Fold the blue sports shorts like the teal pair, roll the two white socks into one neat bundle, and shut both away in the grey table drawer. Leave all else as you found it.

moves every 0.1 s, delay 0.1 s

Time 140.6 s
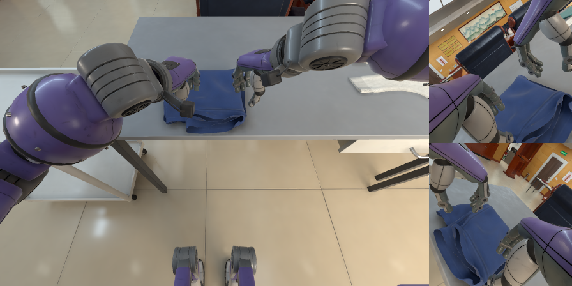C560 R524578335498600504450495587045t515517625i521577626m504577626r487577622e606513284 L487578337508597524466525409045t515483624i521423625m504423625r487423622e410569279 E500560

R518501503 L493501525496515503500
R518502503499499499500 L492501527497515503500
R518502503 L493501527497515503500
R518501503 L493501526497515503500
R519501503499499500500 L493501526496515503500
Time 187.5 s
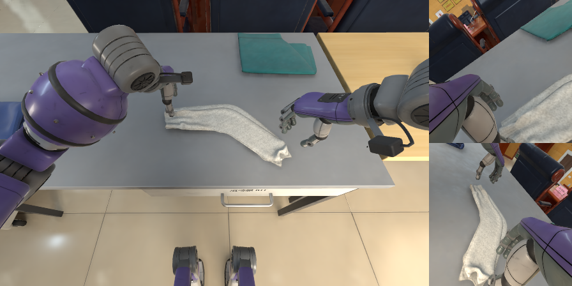C560 R551585309501600499437502578037t515521624i521572625m504573625r488572621e625541246 L474589339500600500501500400059t515490625i521417625m504416625r488416622e414571281 E500560

R510498503500502500500 L515493497500515500500
R512498504501502500500 L518492496500517500500
R512499504501503500500 L517493496500518500500
R511500504500503500500 L517494496500517500500
R511499504500503500500 L517493496500517500500
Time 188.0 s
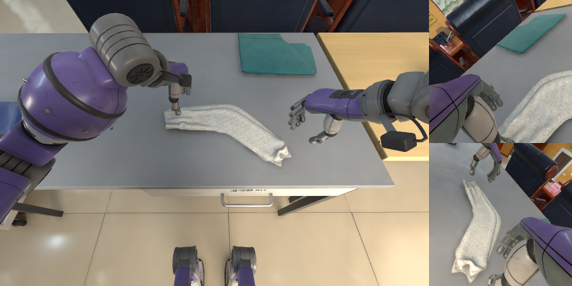C560 R557584311501600499441501581037t515521624i521572625m504573625r488572621e627536243 L483585337500600500472500404059t515490625i521417625m504416625r488416622e415569283 E500560

R512499504500503500500 L517493496500517499500
R511499504500503501500 L516495495500517499500
R511499504 L516495495500517500500
R511500505500502500500 L516495496500517500500
R511500505500503500500 L516496496500517500500
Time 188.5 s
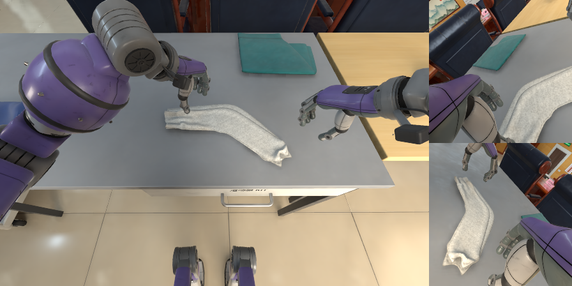C560 R563584314500600499445501583037t515521624i521572625m504573625r488572621e628531240 L492582335500600500443500418059t515490625i521417625m504416625r488416622e417567286 E500560

R511500505501503500500 L517497495500518500500
R511500504501503500500 L516497494500517500500
R511500504500503500500 L516497494500517499500
R511499505500503500500 L515499495500517499500
R511499505 L516499495500517500500
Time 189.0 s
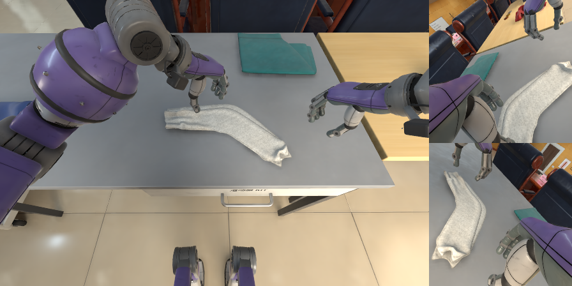C560 R569584316500600500450500586037t515521624i521572625m504573625r488572621e628527238 L501581332500600500419501441059t515490625i521417625m504416625r488416622e421566290 E500560

R510500505500502500500 L517499493500517501500
R509501505500502500500 L519500492500517501500
R509500505500502500500 L520501492500517501500
R509500504 L520501492500517500500
R509500504500501500500 L520502491500518501500
